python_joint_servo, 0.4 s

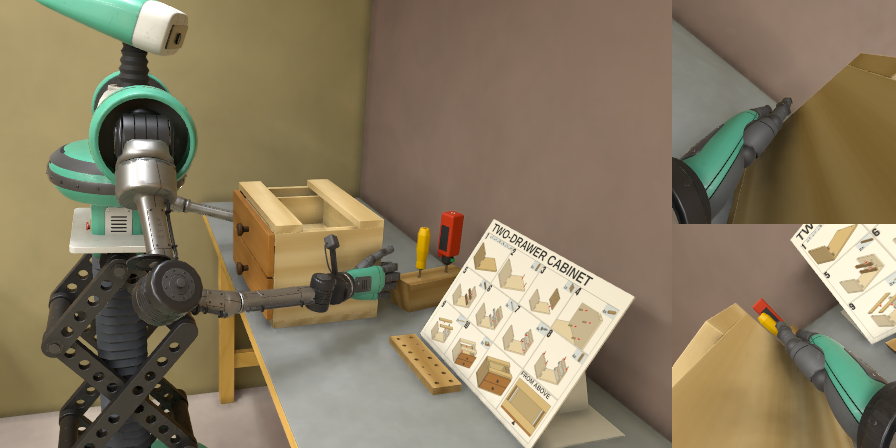R joints 0 41 -19 99 135 -13 -14, 518 -164 118, 34 93 -14, 94 -34 1, 0, tips 64 96 79, 23 80 105, 4 85 111, -13 78 106, -32 69 91. L joints 0 35 -18 92 138 -18 -23, 516 162 78, 33 -93 -15, -94 -33 0, 0, tips 64 -96 80, 23 -80 105, 5 -84 111, -13 -78 105, -31 -69 91. Torso joints 324. Base. Camera -37 -1432 646, 33 90 -30, 94 -33 5
right.servo_j([0.008, 0.719, -0.333, 1.725, 2.353, -0.218, -0.243])
right.gripper.move(0.000)
right.move_thumb(0.064, 0.096, 0.079)
right.move_index(0.023, 0.080, 0.105)
right.move_middle(0.004, 0.085, 0.111)
right.move_ring(-0.013, 0.078, 0.106)
right.move_little(-0.032, 0.069, 0.091)
left.servo_j([0.006, 0.616, -0.316, 1.598, 2.412, -0.312, -0.404])
left.gripper.move(0.000)
left.move_thumb(0.064, -0.096, 0.080)
left.move_index(0.023, -0.080, 0.105)
left.move_middle(0.005, -0.084, 0.111)
left.move_ring(-0.013, -0.078, 0.105)
left.move_little(-0.031, -0.069, 0.091)
torso.move(0.324)
base.move(0.000, 0.000, 0.000)

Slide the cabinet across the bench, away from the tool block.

right.servo_j([-0.038, 0.732, -0.313, 1.768, 2.355, -0.202, -0.242])
right.move_index(0.023, 0.081, 0.105)
right.move_middle(0.004, 0.084, 0.111)
right.move_ring(-0.013, 0.070, 0.103)
right.move_little(-0.032, 0.069, 0.092)
left.servo_j([-0.035, 0.628, -0.304, 1.640, 2.417, -0.294, -0.406])
left.move_thumb(0.065, -0.096, 0.080)
left.move_middle(0.005, -0.085, 0.112)
left.move_ring(-0.013, -0.069, 0.102)
left.move_little(-0.032, -0.068, 0.091)
